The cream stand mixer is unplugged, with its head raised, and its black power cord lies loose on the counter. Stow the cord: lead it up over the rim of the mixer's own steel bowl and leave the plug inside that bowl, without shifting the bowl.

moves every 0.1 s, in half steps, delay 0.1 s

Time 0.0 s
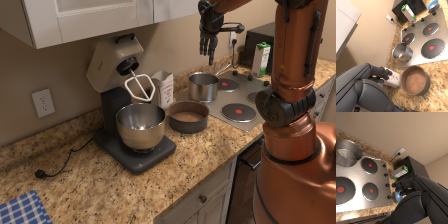C532 R619574520499600500503500600081t513490603i518589604m503590605r489590602e660511431 L535581471500600500499500400080t513510603i518411604m503411605r489410602e559509380

hold
Lm500501500
Li498500500m500516499r500509501
Li496500500m500537488r500536496
R500500500 L500500500i496500500m501547468r502554473
Li497500500m502535463r502544457
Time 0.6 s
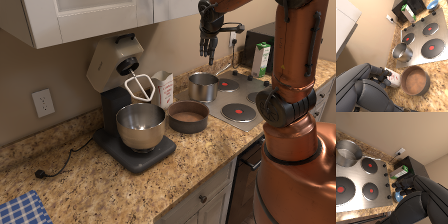C532 R619574520499600500503500600081t513490603i518589604m503590605r489590602e660511431 L535581471500600500499500400068t513510603i514411604m504448592r489447596e559509380

Lr502520462
hold
Lm500501494r500501494
Lt500499500i500501500m500500496r500499496
L485502495500494497500t500488501i500511501r500499497
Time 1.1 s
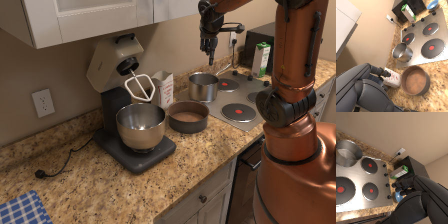C532 R619574520499600500503500600081t513490603i518589604m503590605r489590602e660511431 L535581471501600500499500400059t513509603i513413604m505464563r491467557e559509380

L463506488503484492500t500485501i500514501
L442510482505474488500t500489502i500510502m500500499r500500499
L431514478505468485500t501472499i501527499m500500497r500500497
L426516477507466486500t500490500i500511500m500500499r500500499
L426514477508466488500t501473494i502526494m500500498r500500498
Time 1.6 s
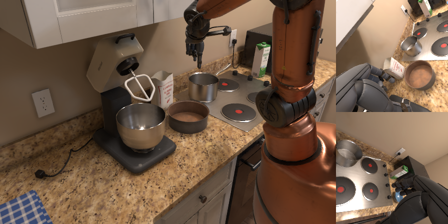C532 R619574520499600500503500600081t513490603i518589604m503590605r489590602e660511431 L518585466512599507526504404019t513483605i513439605m505464561r491466554e557510380

L426512477509466486500t499506500i499493500m500500501r500500501
L426514477509468486500t499515500i499484500
L425516475511468488500
L425514475511466488500t500511500i500490500m500500501
L426514477512466489500i500497500
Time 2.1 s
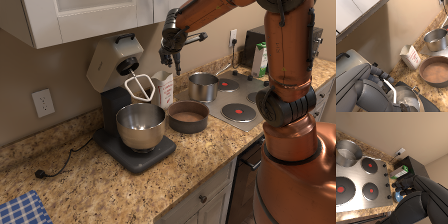C532 R619574520499600500503500600081t513490603i518589604m503590605r489590602e660511431 L498589460520596522556508417037t512495605i513426605m505464562r491466555e551511381

L426514477513466491500
L428516475513466491500
L427514474513466491500
L425514475515468492500
L425514475516468494500e466518495
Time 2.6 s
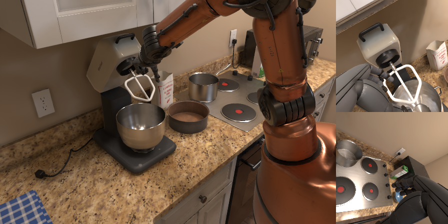C532 R619574520499600500503500600081t513490603i518589604m503590605r489590602e660511431 L478593453518590541579512440038t512496605i513426605m505464562r491466555e543515382

L425514475517466496500
L425514472516464497500
L425514472516466497500
L425514472517466498500
L425514475517466498500
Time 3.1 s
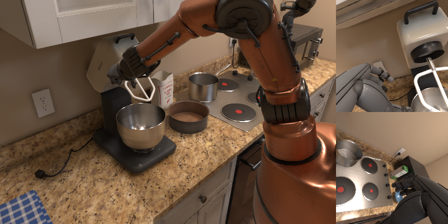C532 R619574520499600500503500600081t513490603i518589604m503590605r489590602e660511431 L457597447504581558594516470038t512496605i513426605m505464562r491466555e532525372

L425514475516466500500
L425512475517466501500
L425512475515466502500
L425512475515466502500
L425510478517466504500e460614460
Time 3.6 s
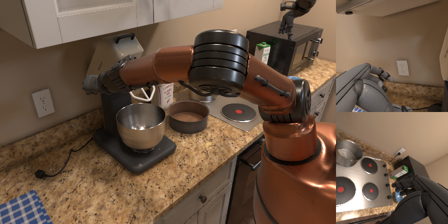C532 R619574520499600500503500600081t513490603i518589604m503590605r489590602e660511431 L438600441486573567598518500038t512496605i513426605m505464562r491466555e520548357

L424510476515464505500e463606476
L424510476515464505500
L425508478515466505500
L425508478515466505500
L425506478512464505500
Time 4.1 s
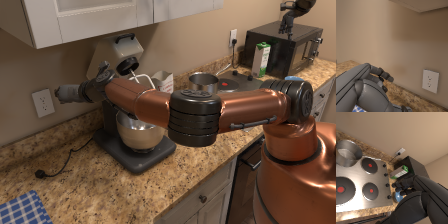C532 R619574520499600500503500600081t513490603i518589604m503590605r489590602e660510431 L416603435461562568592520534038t512496605i513426605m505464562r491466555e511572357

L423504479512464505500
L425502481512464505500e469550546
Re500500500 L426502482511466506500e468540552
L433500484510468505500e472514556
L443494486510472505500e475500556
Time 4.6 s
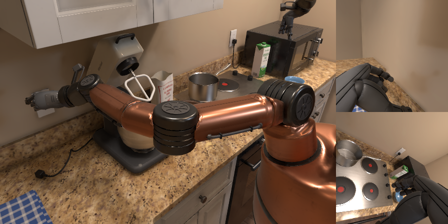C532 R619574520499600500503500600081t513490603i518589604m503590605r489590602e660510431 L394603429436552557573518566038t512496605i513426605m505464562r491466555e502582369

Re498502501 L453498488508476503500e481510548
R500498500 L462496490505482503500
L476496494503488503500
hold
L499498498
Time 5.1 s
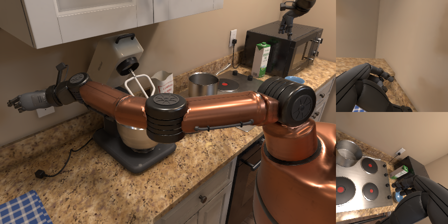C532 R619574520499600500503500600081t513490603i518589604m503590605r489590602e660511431 L386603427429549550565517574038t512496605i513426605m505464562r491466555e499584379

hold
hold
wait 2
R502504499 L500504500
R502514499e500512500 L500512500e500514500
R500522500e500526500 L500524500e500526500
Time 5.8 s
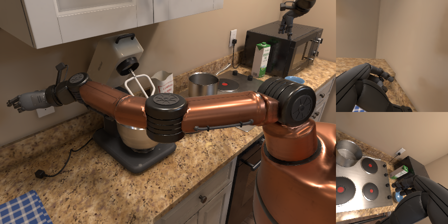C532 R619574520499600500503500600081t513490603i518589604m503590605r489590602e660511431 L386603427429549550565517574038t512496605i513426605m505464562r491466555e499585379

R500530500e500536500 L500532500e500534500
R500538500e500540500 L500536500e500538500
R500546500e500542500 L502544499e500544500
R500552500e498542501 L503552500e500548500
R500550500e498542501 L500550500e500546500
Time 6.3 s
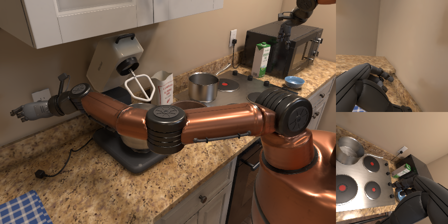C532 R619587520499600500503500600081t513490603i518589604m503590605r489590602e659522431 L387616427429549550565517574038t512496605i513426605m505464562r491466555e499596379

R502542499e500542500 L500542500e500542500
R502538499e502542499 L500538500e500540500
R502540499e500542500 L502538499e500542500
R501542502e500542500 L500540500e500542500
R500542500e498542501 L500542500e500542500
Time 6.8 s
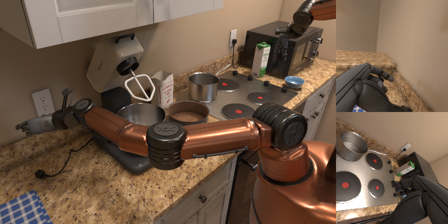C532 R619599520499600500503500600081t513490603i518589604m503590605r489590602e659534431 L387628427429549550565517574038t512496605i513426605m505464562r491466555e499608379

R500540500e500542500 L500540500e500540500
R500540500e500542500 L502542499e500542500
R502540499e500542500 L502540499e500542500
R502542499e500542500 L500540500e500542500
R500542500e500542500 L500542500e500542500
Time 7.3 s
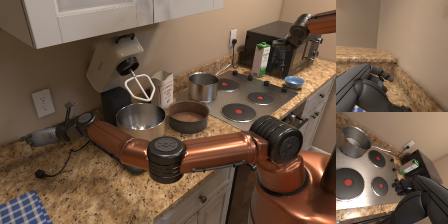C532 R619609520499600500503500600081t513490603i518589604m503590605r489590602e659545431 L387638427429549550565517574038t512496605i513426605m505464562r491466555e499619379

R500540500e500542500 L501540502e500542500
R500540500e500542500 L500540500e500542500
R500540500e500542500 L500540500e500542500
R500542500e500542500 L500542500e500542500
R500540500e500542500 L500540500e500540500
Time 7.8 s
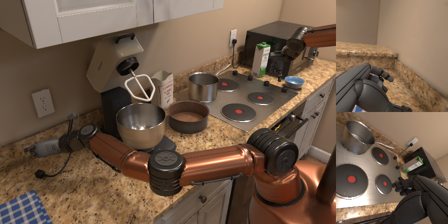C532 R619622520499600500503500600081t513490603i518589604m503590605r489590602e659557431 L386651427429549551565517574038t512496605i513426605m505464562r491466555e499631379

R502542499e500542500 L502540499e500542500
R502542499e500542500 L502540499e500542500
R500542500e500542500 L500542500e500542500
R500540500e500542500 L500540500e500542500
R500540500e500542500 L500540500e500542500
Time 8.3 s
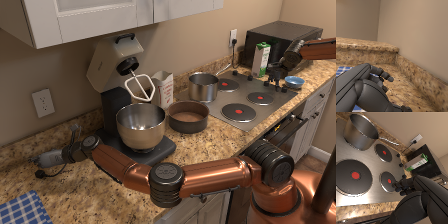C532 R619632520499600500503500600081t513490603i518589604m503590605r489590602e659568431 L386661427429549551565517574038t512496605i513426605m505464562r491466555e499642379

R502536499e502542499 L502538499e500540500
R500530500e502542499 L500530500e500536500
R500522500e502532499 L500522500e500526500
R500514500e502518499 L500512500e500514500
hold
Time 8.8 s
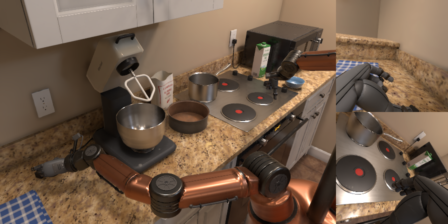C532 R619640520499600500503500600081t513490603i518589604m503590605r489590602e660578431 L386669427429549551565517574038t512496605i513426605m505464562r491466555e499650379

hold
L486522512502498499500t500498500i500503500
L473544524503494497500t500495500i500505500
L467554529502494496500
L467552526500494497500t500496500i500505500
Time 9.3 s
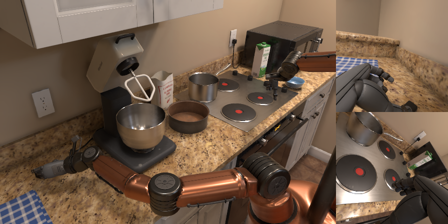C532 R619641520499600500503500600081t513490603i518589604m503590605r489590602e660578431 L382677431428550549563515576032t512492605i513430605m505464562r491466555e497655388

L473548521502494499500t502480497i502521497m500500498r500500499
L478540517502494499500t501493500i501508500m500500499r501500500
L484532512502496499500t500504500i500494500m500500501r500500501
L489522509i499487501m500500501r500500501
L494514505i499491500
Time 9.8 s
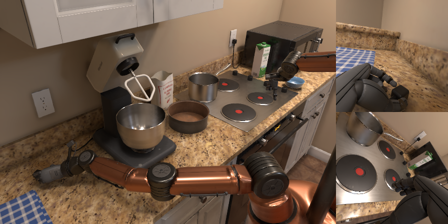C532 R619641520499600500503500600081t513490603i518589604m503590605r489590602e660578431 L376687435427550547560514579026t513488605i513434605m505464562r492466555e496661405

Li499497500
L502498499
hold
hold
hold
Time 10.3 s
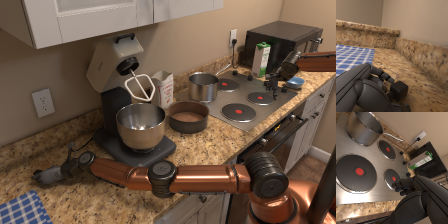C532 R619641520499600500503500600081t513490603i518589604m503590605r489590602e660578431 L376688435427550547560514579031t513491604i512431605m505464562r492466555e496662406

hold
hold
L502498499
hold
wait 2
L492500499501502504500t500495500i500504500
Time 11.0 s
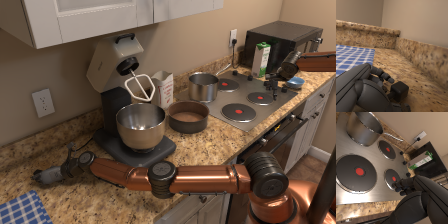C532 R619641520499600500503500600081t513490603i518589604m503590605r489590602e660578431 L376687435427549547560514579031t513490604i512431605m505464562r492466555e496662405

L486502502502504509500t500487499i501512499m500500498r500500498
Lt500494500i501506500m500500499r500500499
Lt500503500i500497500m500500501r500500501
R502498499 Lr500500501
Lm500500501
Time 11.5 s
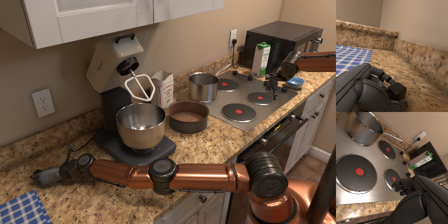C532 R619641520499600500503500600081t513490603i518589604m503590605r489590602e660578431 L374688436426546549561515578025t513487604i513434605m505464562r492466555e497663410

Lt500495500i500505500
Lt500494500i500505500
Li500505500
Lt500495500i500504500
Li500504500
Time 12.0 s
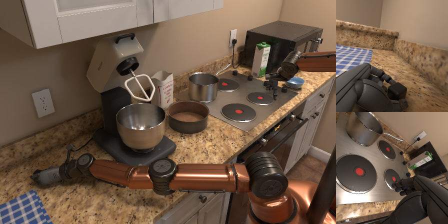C532 R619641520499600500503500600081t513490603i518589604m503590605r489590602e660578431 L374688436426547549561515578017t513481605i513439605m505464562r492466555e497663410

Lt500496500i500504500
Lt500496500i500504500
Lt500495499i500504499
Lt501485496i502515496m500500498r500500498
Lt502476491i503524491m500500497
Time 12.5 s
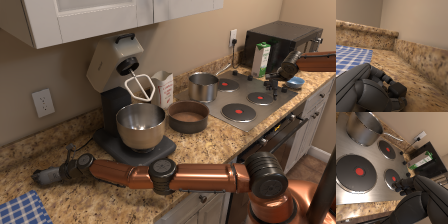C532 R619641520499600500503500600081t513490603i518589604m503590605r489590602e660578431 L374688436426547549561515578013t513478604i513442605m505464562r492466555e497663410

L500496500t503474490i504526490r500500497
L502474499t503473490i505526490m500500497
L504448499t502473490r500500498
L513424499500504500500t503472489i505526490m500500497r500500498
L522410504499508498500t503472489r500500498
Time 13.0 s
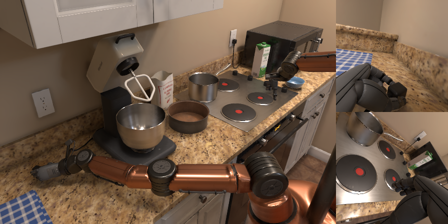C532 R619641520499600500503500600081t513490603i518589604m503590605r489590602e660578431 L376675436427547550562515577011t513478604i512444605m505463557r492466551e496658403

L534404505497510497500
L543404507498512494500t503471489i505527489m500500498r500500498
L553408509495514494500
L559414513493516492500
L564420516493518492500m500500498r500499498
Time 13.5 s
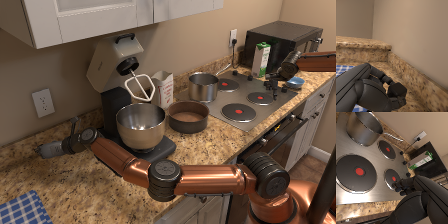C532 R619641520499600500503500600081t513490603i518589604m503590605r489590602e660578431 L388653438435552555571515569011t512478604i513444605m505463555r492466549e498641386

L570424519492520494500
L575430519492520494500
L579436521491522492500m500499499r500499499
L584444523491526492500
L585450524489526494500
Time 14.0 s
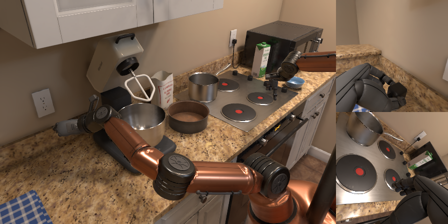C532 R619641520499600500503500600081t513490603i518589604m503590605r489590602e660578431 L409636445450561562584515552012t512478604i513444605m505462553r492464547e506625374

L586458526488528492500
L585466527488528492500e526470475
L575476525489526494500
L562484520490524495500
L551490516492520497500
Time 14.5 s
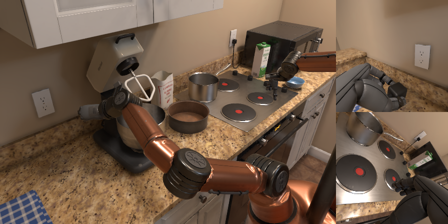C532 R619641520499600500503500600081t513490603i518589604m503590605r489590602e660578431 L432628452470570565595515528012t512478604i513444605m505462553r492464547e512617367

L539492514495514497500
L522496507496508498500
hold
L500498497
hold
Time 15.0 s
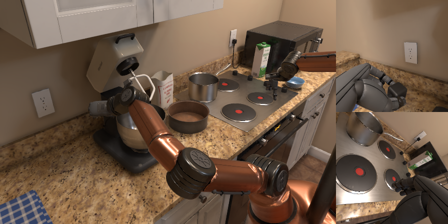C532 R619641520499600500503500600081t513490603i518589604m503590605r489590602e660578431 L436628454474572564596515523012t512478604i513444605m505462553r492464547e514616366

hold
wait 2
L504498499499502498500
L525496505497510497500
L549494510495518497500
L566496514493524498500e507506481
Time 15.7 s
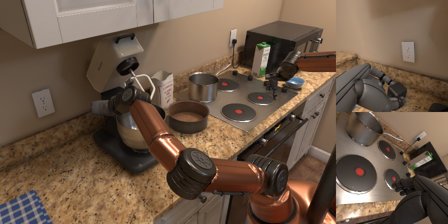C532 R619641520499600500503500600081t513490603i518589604m503590605r489590602e660578431 L443628456481574564598514514012t512478604i513444605m505462553r492464547e515615365

L571502518492528497500
L571512520489530496500
L569522525487532498500
L562534528489534499500
L552544529486534499500
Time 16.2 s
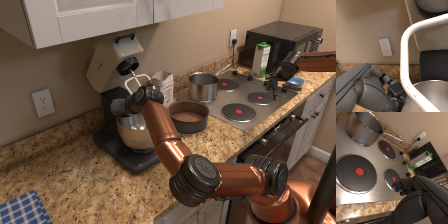C532 R619641520499600500503500600081t513490603i518589604m503590605r489590602e660578431 L461634462500581559598513483011t511477604i513443605m505462553r492464547e515618361

L541550528486530499500e481526509
L533552529486528499500
L525552529486526499500
L522552528484524500500
L518550527486524502500
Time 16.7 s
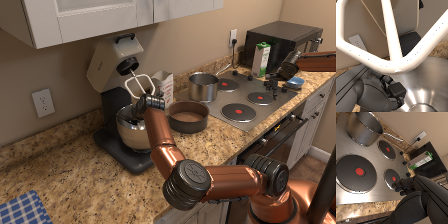C532 R619641520499600500503500600081t513490603i518589604m503590605r489590602e660577431 L468647469512587547591509460011t509476604i513443605m505462553r492464547e510623365

L514548528487524501500
L511546528487522501500
L511546525489520502500
L508544522489518502500
L509542519490516501500e483524523
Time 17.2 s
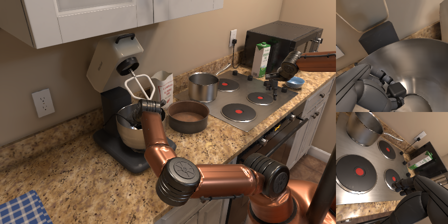C532 R619641520499600500503500600081t513490603i518589604m503590605r489590602e660577431 L471659476519593533580505440011t509476604i513443605m505462553r492464547e505628372

L509536516493514501500
L509530513493510501500
L508522506
L507516502497502497500
L506512500
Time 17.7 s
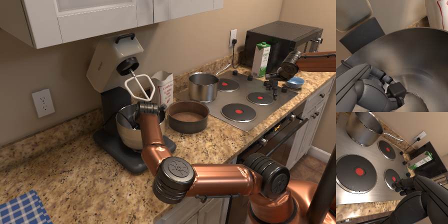C532 R619641520499600500503500600081t513490603i518589604m503590605r489590602e660578431 L472663478519594528576504435011t509476604i513443605m505462553r492464547e503630375

hold
L504510499499500498500
L500508500498504504500
L493506501497510508500
L489502502495516512500
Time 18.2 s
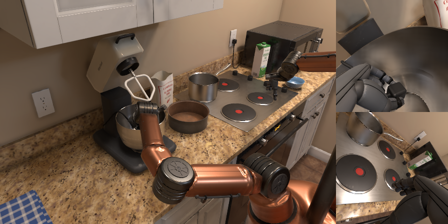C532 R619641520499600500503500600081t513490603i518589604m503590605r489590602e660578431 L471663478517595526572506431011t509476604i513443605m505462553r492464547e503631375

L483498502495520518500
L480496501496520520500
L480496501496520520500
L483496502497518518500
L487496501500514516500
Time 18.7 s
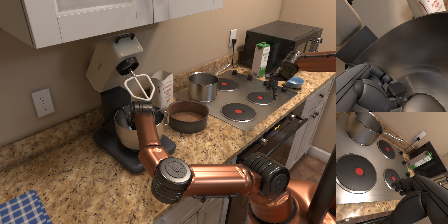C532 R619641520499600500503500600081t513490603i518589604m503590605r489590602e660578431 L466663478503598520555515418011t509476604i513443605m505462553r492464546e502633377

L490496501501512513500
L492498499499508508500
L494498500498504504500
hold
hold
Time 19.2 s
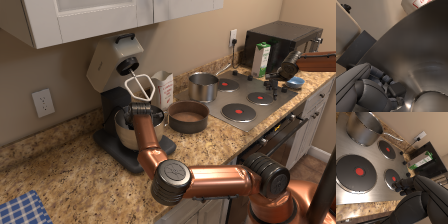C532 R619641520499600500503500600081t513490603i518589604m503590605r489590602e660578431 L464663478499598520550518415011t509476604i513443605m505462553r492464546e502634377

hold
Lt506475491i504525490r500500501
Lt504490497i501511497m500501504r500501504
Lt503507500i501494500m500501507r500503506
Lt503514500i501489500m500501505r500502508
Lt502515500i500488500m500500504r500501508
